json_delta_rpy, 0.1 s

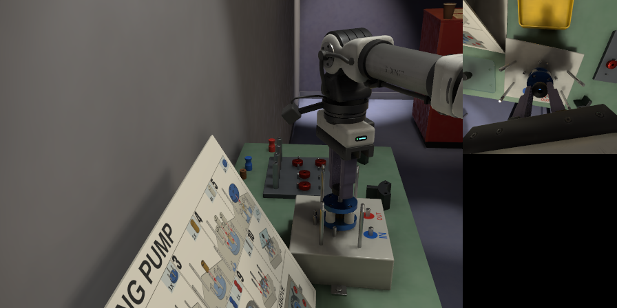R 608 15 982, 0 1 -100, 41 -91 -1, 28. Base. Camera 645 715 1348, 19 -90 -40, -98 -18 -5

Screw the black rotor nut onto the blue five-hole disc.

{"arm": {"position": {"x": -0.7, "y": 0.0, "z": -1.9}, "grip": 0.00}}
